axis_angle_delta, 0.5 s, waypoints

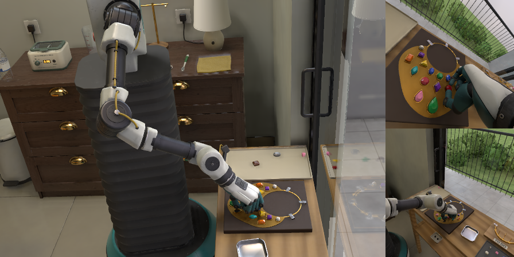R 326 -582 21, 0 0 -100, 92 -40 0, 5, tips 18 32 107, 18 60 108, 7 44 65, -10 41 58, -21 40 53. Base. Camera 147 -1714 1086, 3 84 -54, 99 -10 -10

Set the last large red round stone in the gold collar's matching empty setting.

position: 0.0 0.0 0.0; gripper: 0.7; thumb: 0.0 -0.2 0.1; index: 0.0 0.2 0.0; middle: 0.0 0.0 0.0; ring: 0.0 0.0 0.0; little: 0.0 0.0 0.0
base: 0.0 0.0 0.0
